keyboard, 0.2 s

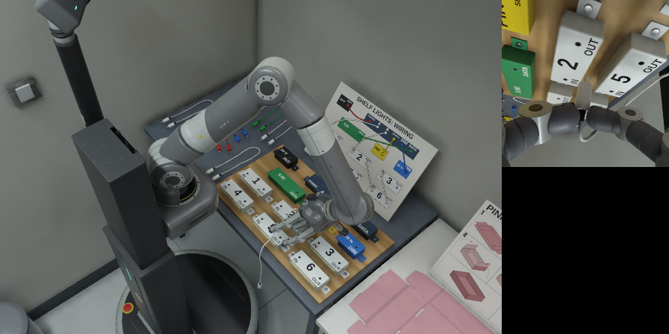R 145 1243 852, -45 77 45, -61 11 -78, 5, tips 0 -17 160, 30 95 176, 0 11 161, -30 95 176. Base. Camera 2187, 0 76 64, 100 0 0

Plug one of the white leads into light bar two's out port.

> d4 f14 w8 e2 j2 x5
